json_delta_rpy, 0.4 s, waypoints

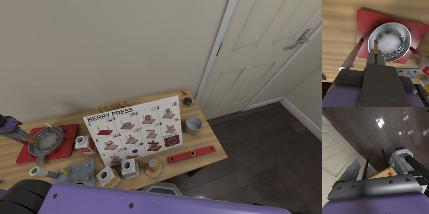R 450 -669 354, 0 0 -100, -100 6 0, 94. L 313 713 117, 0 -1 -100, 23 -97 1, 8. Base. Head 6 54. Camera 123 7 723, 58 6 -81, 10 -100 0

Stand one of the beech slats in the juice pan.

{"right": {"position": {"x": 0.0, "y": -0.3, "z": -0.1}}, "left": {"position": {"x": 0.0, "y": -0.1, "z": -2.4}, "rotation": {"roll": 0.1, "pitch": 0.0, "yaw": 0.0}, "grip": 0.00}}
